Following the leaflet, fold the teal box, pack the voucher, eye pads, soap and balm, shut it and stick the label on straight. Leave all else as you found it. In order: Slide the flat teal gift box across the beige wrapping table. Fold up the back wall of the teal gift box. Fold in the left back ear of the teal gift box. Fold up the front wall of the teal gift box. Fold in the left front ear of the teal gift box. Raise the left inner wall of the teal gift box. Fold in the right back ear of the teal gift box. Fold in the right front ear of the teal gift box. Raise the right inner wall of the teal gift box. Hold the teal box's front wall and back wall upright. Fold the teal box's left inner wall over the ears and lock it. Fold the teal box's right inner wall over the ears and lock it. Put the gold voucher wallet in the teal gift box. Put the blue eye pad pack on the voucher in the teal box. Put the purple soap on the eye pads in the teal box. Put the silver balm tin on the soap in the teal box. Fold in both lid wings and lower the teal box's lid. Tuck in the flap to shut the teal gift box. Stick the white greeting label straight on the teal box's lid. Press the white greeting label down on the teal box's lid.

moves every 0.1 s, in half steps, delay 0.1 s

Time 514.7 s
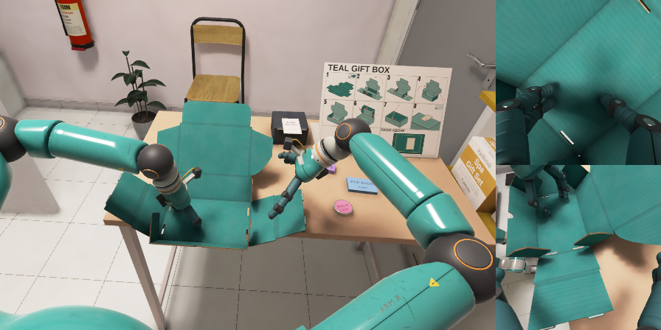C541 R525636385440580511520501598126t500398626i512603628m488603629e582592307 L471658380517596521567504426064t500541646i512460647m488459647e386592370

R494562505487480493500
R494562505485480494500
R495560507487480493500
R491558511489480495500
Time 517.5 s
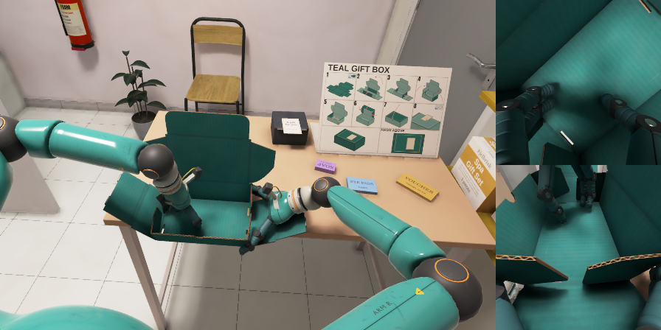C541 R506657379415552508507497600126t500402629i512598632m488600631e585610307 L471658380517596521567504426065t500542645i512460647m488459646e386592370

R505474506489500527500i500497502e500540500
R505486506494500517500e500526500
R503494506t500503502i500497502m500498501
R500500504498500500500 Lm500505502
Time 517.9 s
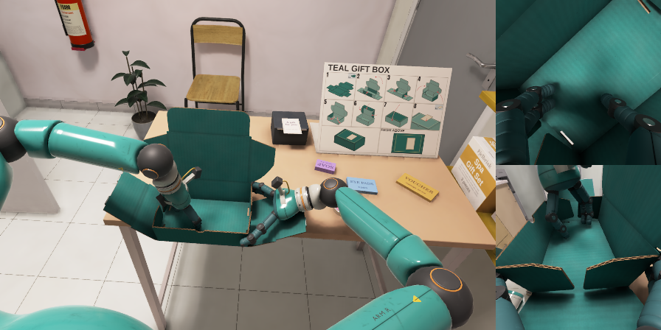C541 R506653379409540505507503600126t500404630i512596633m488596633e585616306 L471658380517596521567504426065t500541646i512460647m488459646e386592370

Rt500503502
Rt500502502i500498501m500498501 Lt500503501
hold
Ri500497502 Lm500505501
Rt500503502i500497502m500498501
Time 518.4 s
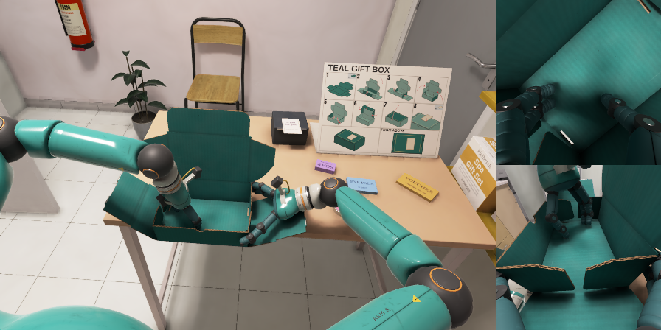C541 R506653379409541505507503600126t500406632i512594634m488593634e585616307 L471658380517596521567504426065t500541646i512460647m488460647e386592370

hold
hold
Ri500497502
Lt500503500
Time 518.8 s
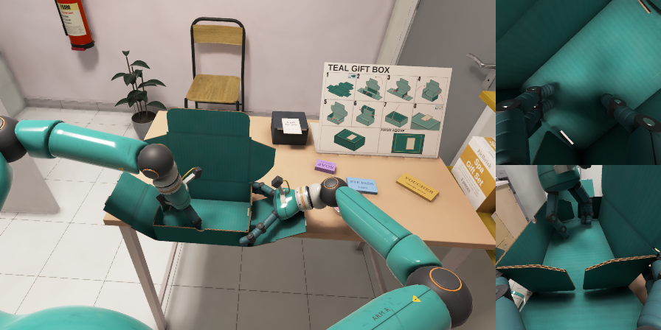C541 R506653379409541505507503600126t500407632i512593635m488592635e585616307 L471658380517596521567504426065t500541646i512460647m488459647e386592370

Ri500497502m500499501
Rt500503502m500498501 L500528500
Rt500504503i500496502 L500512500
Rt500506504i500494503m500496502 L500486502
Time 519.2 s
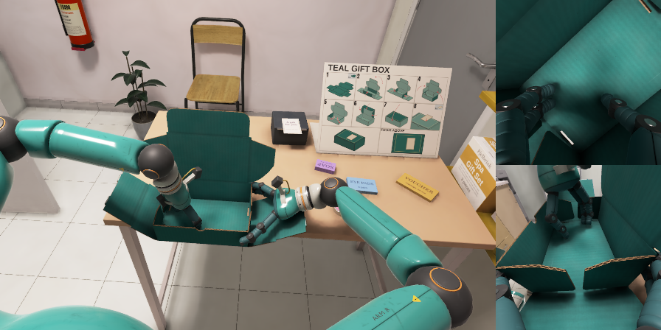C541 R506653379409541505507503600126t500407633i512592635m488591636e585616307 L471658380516596521567505426065t500542645i512460647m488460647e387592370

Rt500506504i500494503m500496502 L502454502
Rt500508505i500494503m500494503 L498422504502500498500t500499500m500500499
Rt500507505i500494504m500495503 L488414503502500498500t500498500m500497499e482454484
Rt500507504i500494503m500495502 L470422503502500496500t500499500i500499500m500495499
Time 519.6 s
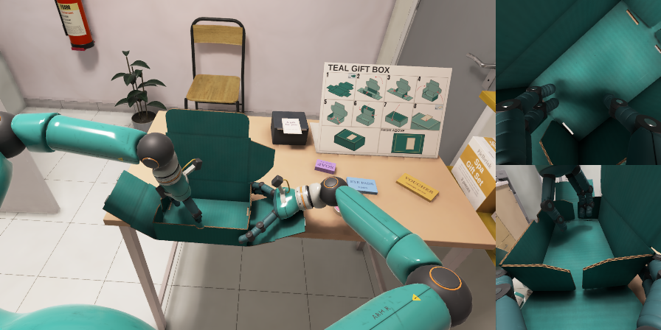C541 R506652379409541505507503600126t500412636i512587637m488586638e585615307 L470646381516596521568504426065t500543646i512460647m488464647e385585368

Rt500507504i500493504m500495503 L446436502501500494500
Rt500508504i500492504m500494503 L422450500503502492500t500501500i500498500m500496500
Rm500493503 L408460502505502489500
Rt500508504i500494503m500492504 L402472503505504487500i500498500m500498500
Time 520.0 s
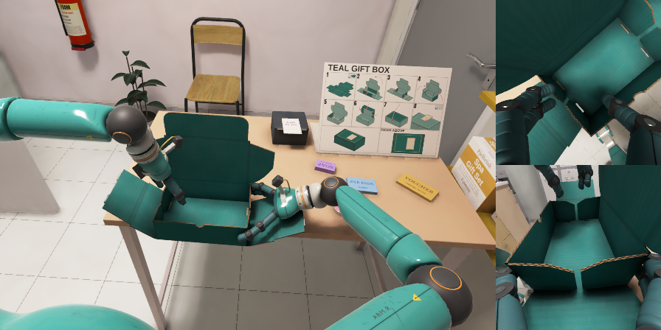C541 R507652379409541505507503600126t500416639i512583640m488582641e585615307 L457633381522595523567503426067t500543646i512459647m488459647e366582361

Rt500508504i500494503m500491504 L400480505505506487500t500501500e386506436
Rt500506503i500496502m500493503 L400488509505506487500t500501500i500498500m500499500
Rt500504502i500498501 L403494511505508487500m500499500
Rt500502502i500500501m500494503 L403500513505510487500t500501500
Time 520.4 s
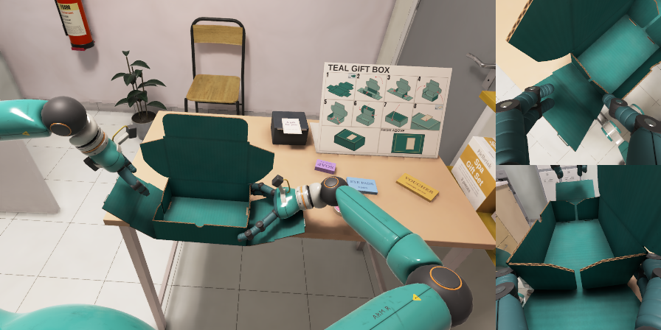C541 R506652379409541505507503600126t500416639i512582641m488581641e585615307 L436629383532591526564499423069t500544646i512457647m488457647e342585346

Rt500501501i500501500m500495503 L405506514507510487500m500499500
Rm500496502 L409514516507510487500
Rt500502501m500498501 L419524515507512487500
Rt500501501i500501500m500500501 L431538513507512487500t500501500i500499500m500499500
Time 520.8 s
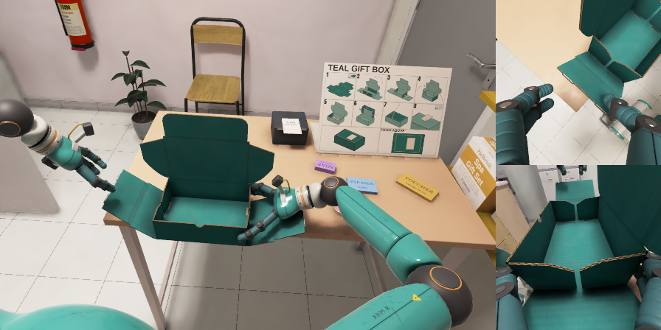C541 R506652380409541505507503600126t500414638i512584640m488581641e585615307 L416630386543586527558497418071t500544646i512457647m488457647e327588326

Rt500500501m500501500 L443554512505510489500
Rt500499500i500501499m500501499 L457568511505510489500
Rt500501501i500499501 L471582511505510487500
L481570508503508490500
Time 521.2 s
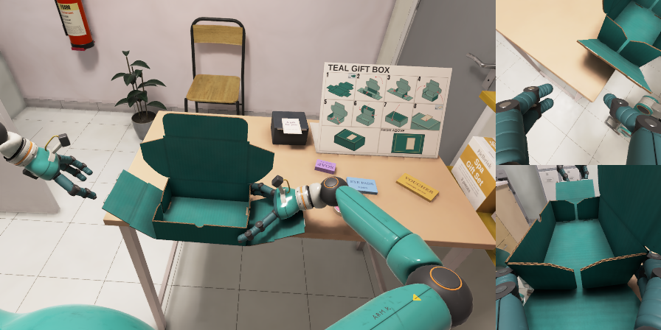C541 R506652379409541505507503600126t500412638i512586639m488583640e585615307 L405643388553581527551495414072t500545646i512456647m488456647e323589317

L492534503
R500502500i500497501m500501500
hold
L500500500
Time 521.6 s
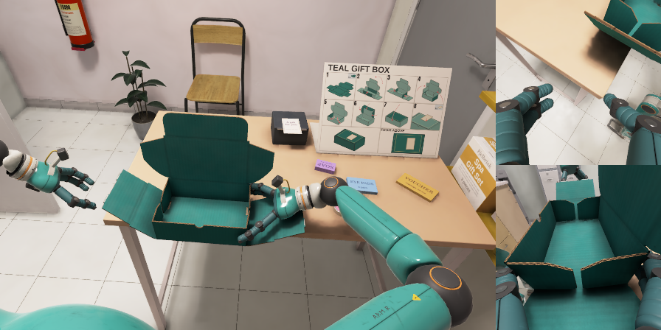C541 R506653379409541505507503600126t500412638i512585640m488585640e584615307 L403650389556579526548495413072t500545646i512456647m488456647e323590317

hold
Ri500499501
L500500498
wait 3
R498504500t500501501i500499501 L514520502
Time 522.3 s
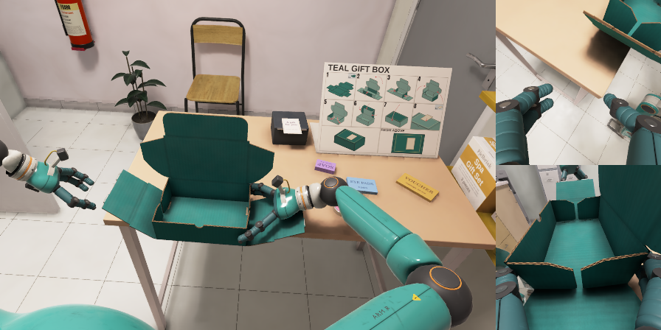C541 R506653379409541505507504600126t500412638i512586639m488585640e584615307 L403650389556579526548494413072t500545646i512456647m488456647e323590317

R496504500t500499500i500499500e500510500 L531536505498500498500
Rt500499499i500501499m500502499e500510500 L543524503490496497500
R498504500t500498498i500503498m500503498 L544500499483488496500
L533476492475476495500
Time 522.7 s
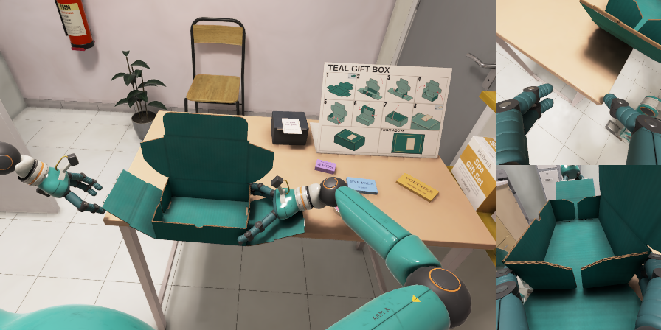C541 R506653379409541505507504600126t500410637i512587638m488585639e585616307 L410654389557579523550489414072t500545646i512456647m488456647e325592324

Rt500499499 L519464488469464495500
L515460486469458495500
Ri500499500 L520460484471456495500
L528460481471454493500
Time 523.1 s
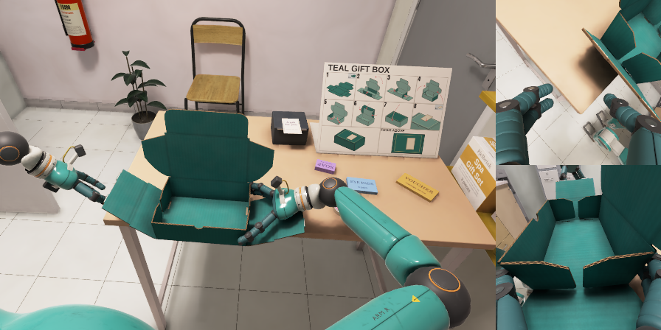C541 R506653379409541505507503600126t500409635i512590637m488588638e585616307 L415647386554582521570471435072t500545646i512456647m488456647e326591326

L536460480473454493500e509488513
L546464481477458492500
L552466482481462492500
L559470484485470494500
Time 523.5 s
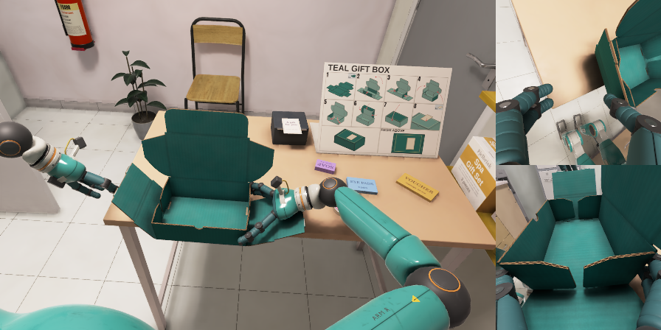C541 R506653379409541505507503600126t500408635i512590636m488588638e585616307 L423638382551583523584457466072t500545646i512456647m488456647e330589331

Ri500498501 L563474487490478497500
L568478493494486505500
Rt500501501 L564482495499492508500
L540488498501498506500
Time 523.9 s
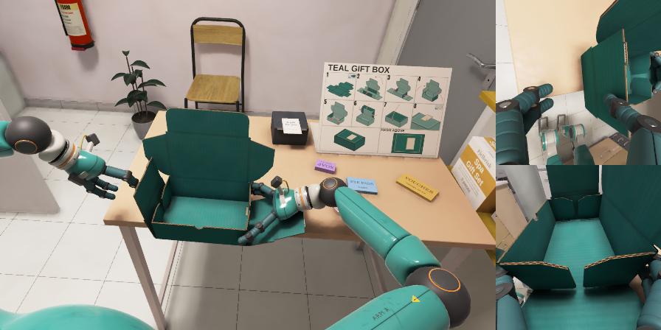C541 R506653379409541505507503600126t500408635i512590636m488588638e585616307 L437633380548584525588456482072t500545646i512456647m488456647e339587343

L514496498
Rt500502501
Ri500498502 Lt500501499
hold
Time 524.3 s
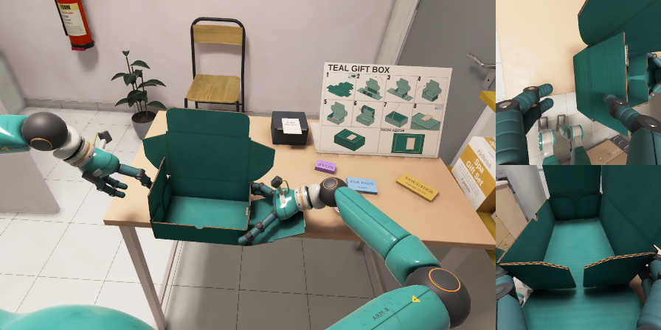C541 R506653379409541505507503600126t500408635i512590636m488588638e584616307 L440632379546585525589458482072t500545646i512456647m488456647e341586345

hold
R498498498 Lt500502500
R498498496t500502501
hold
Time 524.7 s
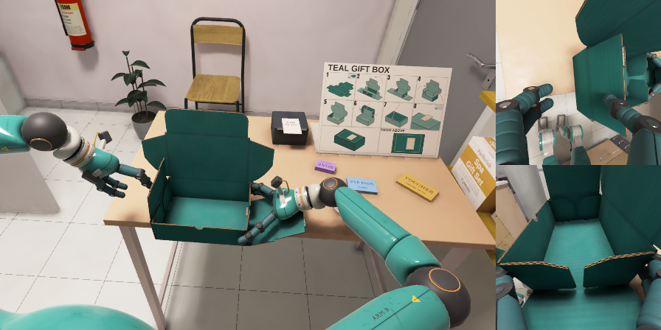C541 R506653379409541505507503600126t500409635i512590637m488588638e585616306 L440632379546585525589457482072t500545645i512456647m488456647e341586345

hold
Ri500496502
Rt500504502i500494503m500497501
Rt500508505i500491505m500493504 Lt500501501
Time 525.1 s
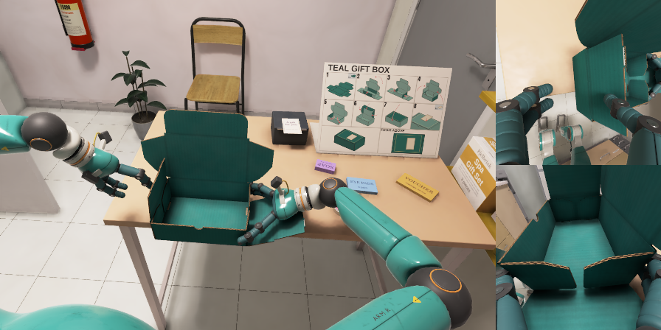C541 R506653379409541505507503600126t500410636i512589637m488588638e585616306 L440632379546585525589457482072t500545645i512456647m488456647e341586345

Rt500512507i500489506m500490505
Rt500512506i500490505m500491505
Rt500506503i500494502m500495502
Rt500503502i500496502m500496502 Lt500501500
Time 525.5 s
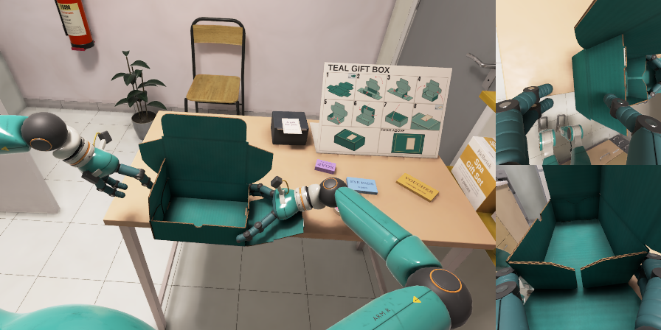C541 R506653379409541505507503600126t500417640i512583641m488582641e585616306 L440632379546585525589457482072t500546646i512456647m488456647e341586345

Rt500501500i500499501m500498501
Rt500499500i500500501m500499501
Rt500498499i500501500 L502500500
Rm500500501 L518502500500500502500
Rt500499499 L540502498500500504500t500500499
Rt500499499 L550508499503500506500e548486539
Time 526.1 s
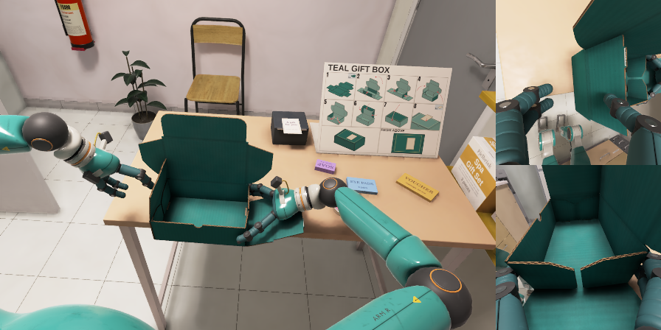C541 R506653379409541505507503600126t500414638i512585640m488584641e585616306 L443632379545586525589458482072t500545646i512456647m488456647e345586348

Rm500500499 L550518499503500506500t500499500i500501500m500501500
L544526497503498508500
L538532496501498512500t500500501i500502500m500502500
Rt500499500i500502499m500503498 L530534497504498518500t500497500i500502500m500502500
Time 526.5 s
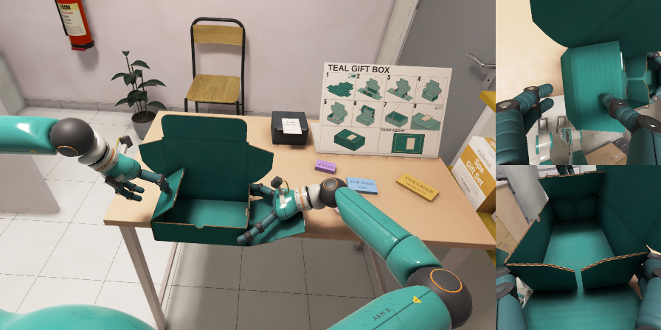C541 R506653379409541505507503600126t500413637i512585640m488584640e585616306 L453637379540587527591463482068t500542645i512457647m488457647e356584357

L524538497505496524500t500493500i500505500m500505500
Ri500502499 L516536498505496530500t500487498i500510499m500510499
Ri500501499 L508532499505496532500t500483497i500513498m500513498
L502524498505496530500t500483497i500514498m500514498
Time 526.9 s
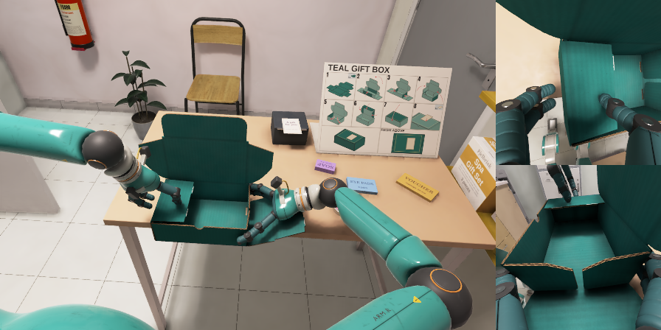C541 R506653379409541505507503600126t500411637i512588638m488587638e585616306 L457644378523592530597482483053t500534645i512464646m488464646e370583363

Ri500499500 L498518498505498526500t500504502i500500501m500500501
L498516498503498524500t500508502
L498516498503498524500t500507502i500498501m500497501e547486507
Rt500501501i500499501 L498514498502498520500t500504501i500501500m500501500
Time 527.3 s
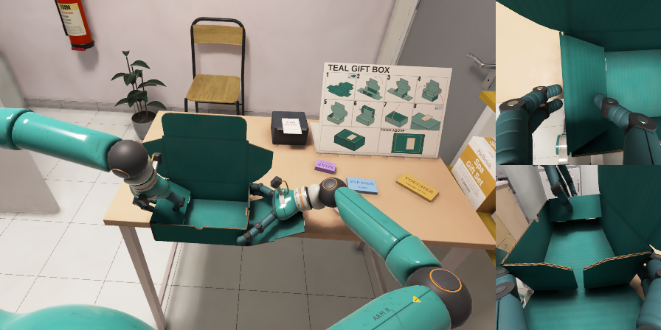C541 R506653379409541505507503600126t500411637i512588638m488587638e585616306 L456648378505594534599500485048t500532645i512467647m488467647e381581366

Rt500502501 L498512498502498518500i500502500
Ri500498501 L496514498502498518500t500499500
L496514498502498518500t500495499i500504499m500503499
L496514498502498514500t500495499
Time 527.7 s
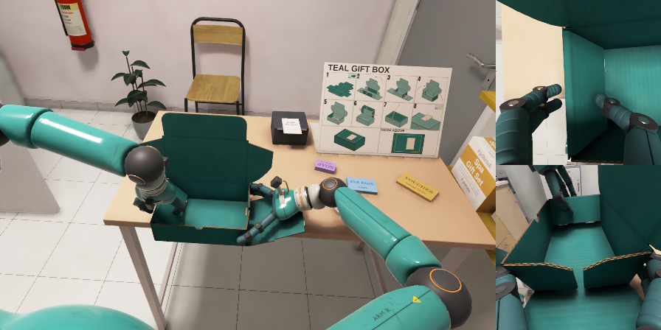C541 R506653379409541505507503600126t500412637i512588638m488587638e585616306 L456650378492593536598514486045t500531645i512469647m488469646e388580367

Ri500498501 L496514496501496510500t500495500i500504500m500504500
L496510496501496506500t500497500i500503500m500503500
Lt500497500i500503500m500504500
L498504498498500502500t500504502i500500501m500500501
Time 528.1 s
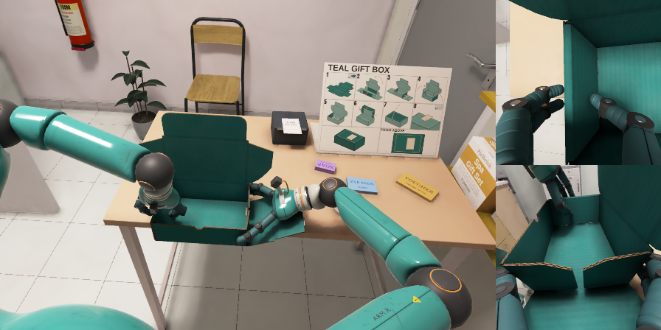C541 R506653379409541505507503600126t500412637i512587638m488587638e585616306 L455652377485592537597520489035t500525644i512473646m488473646e392580367

Lt500504502i500501501m500501501
Li500504501m500504501
Lt500501500i500505500
Lt500501500i500506500m500505500
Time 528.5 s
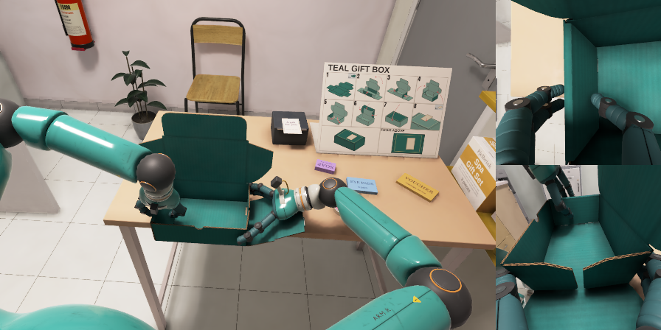C541 R506653379409541505507503600126t500412637i512587638m488587638e585616306 L455652377484592536597521489035t500527645i512475647m488475647e392580367

Ri500498502 Li500506500m500506500
Li500506500m500506500
Li500506500m500506500
Li500506500m500506500
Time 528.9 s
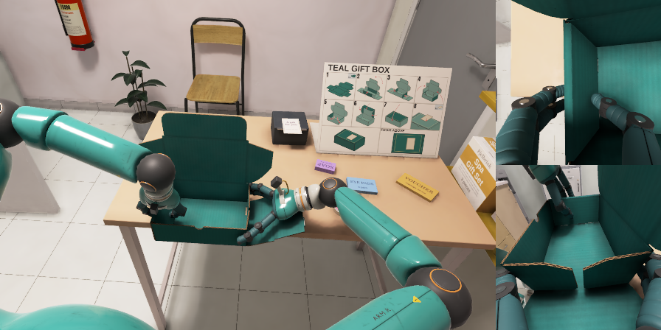C541 R506653379409541505507503600126t500412637i512588638m488587638e585616306 L455652377484592536597521489028t500527645i512482647m488482647e392580367

Li500503500m500506500
Ri500497501 Li500501499m500506499
Lm500506499
Lt500492498i500509497m500507497
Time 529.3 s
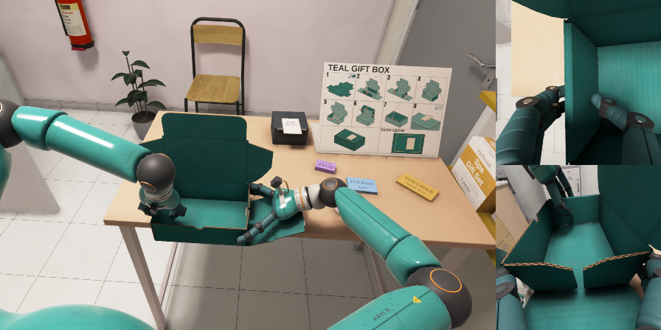C541 R506653379409541505507503600126t500412637i512587638m488587638e585616306 L455652377484592536597521489025t500527645i512484647m488487647e392580367

Lt500479493i500519493m500515493
Lt500469486i500526488m500523488
L502500500i500525488m500523488
Lt500472487i500526488m500523488
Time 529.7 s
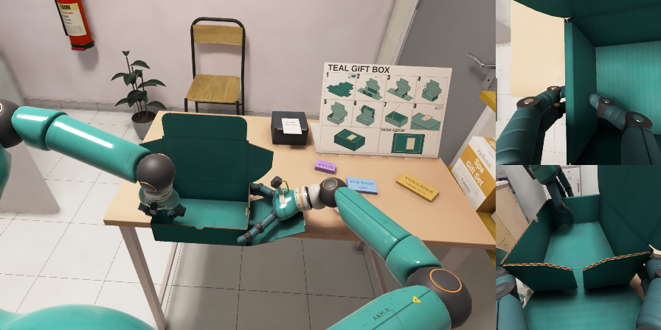C541 R506653379409541505507503600126t500411637i512587638m488587638e585616306 L454652377484592536597521489016t500521644i512487646m488490646e392580367

Lt500475488
Lt500480490i500522489m500520490
Lt500481491
R494500501t500503502 L506498499500502498500
R495500513i500497502 L505498512
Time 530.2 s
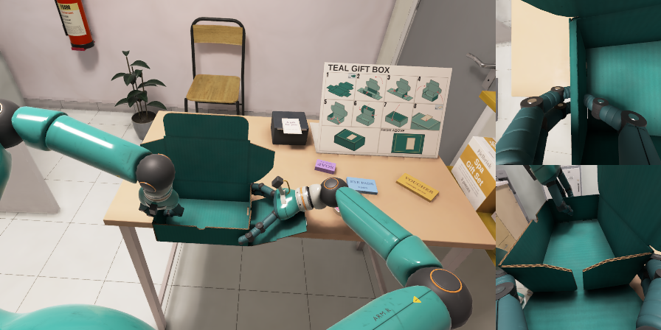C541 R506653379409541505507503600126t500411636i512587638m488587638e585616306 L454652377484592536597522489004t500514642i512492644m488495644e392581367

R495500529e488522519 L507498527t500480490i500522489
R497500543e481532528 L506500542
R497502549t500504503e475536533 L507500548
R495500547e474530535 L507498548
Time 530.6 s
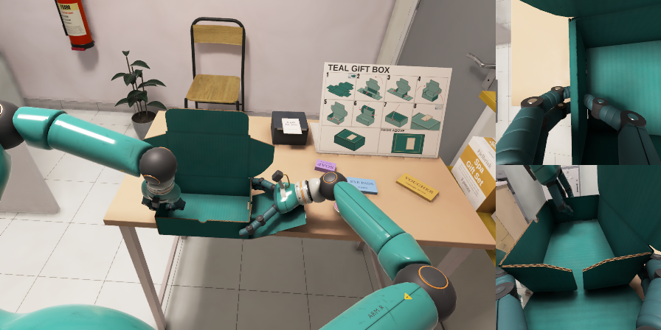C541 R507653387409540505507503600126t500411637i512587638m488587638e581622312 L455652385484592536597522489004t500514642i512492645m488495644e391582368

R496500541e475526531 L506498542t500483492i500519491m500517492
R495500527e482516522 L505498526t500493497i500508497m500507497
Re493506509 Lt500501500i500499500m500499500
R494500503 L504498500499502494500t500502500i500498500m500498500
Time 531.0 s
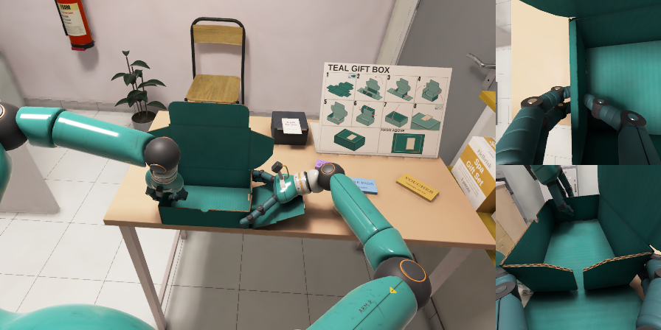C541 R507653392409540505507504600126t500411637i512588638m488587638e577625317 L455652391484592536597521489006t500515642i512491645m488494645e391583368

Rt500504502 L506496497499502490500t500503500i500498500m500498500
Rt500504502 L504496496498500486500t500504500i500498499m500498499
L504496496498500486500t500509502i500489500m500486500
Ri500497502 L506496495498500486500i500487499m500484499
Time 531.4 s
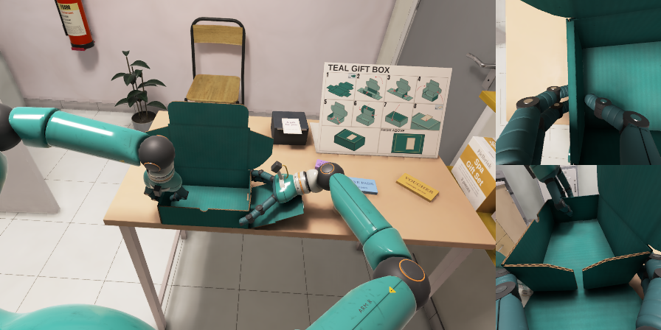C541 R507653393409540505507504600126t500413638i512587639m488587638e577626317 L455651390492593535598513488018t500520643i512484646m488486646e386583368

L504496496499500488500t500505502i500487500m500484500
Rt500502501 L502498498499500492500i500494500m500493500
Rt500501501i500498501 Lt500501501i500499501m500499501
Li500502501m500502501
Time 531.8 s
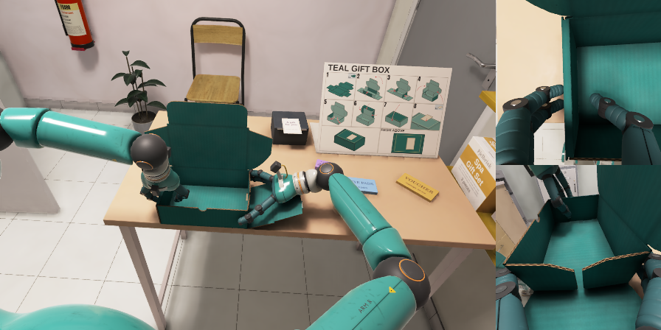C541 R506653393409541505507504600126t500414638i512587639m488587638e577625317 L456651390497594535599507488035t500525645i512473646m488473646e384584367

hold
Rt500501500 L498498500t500502500i500501500m500500501
L494478501504508496500i500499500m500499500
Rt500501500 L494470499503512494500i500499500
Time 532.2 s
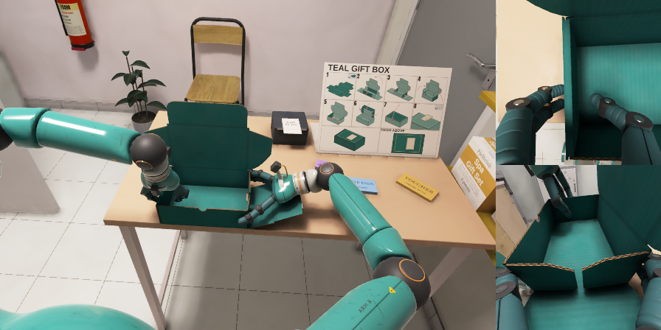C541 R506653393409541505507504600126t500413638i512586639m488587638e577625317 L456649390499593536599506486035t500527645i512474647m488474647e382583367

Rt500499500i500499500 L498482498502508496500
hold
hold
hold
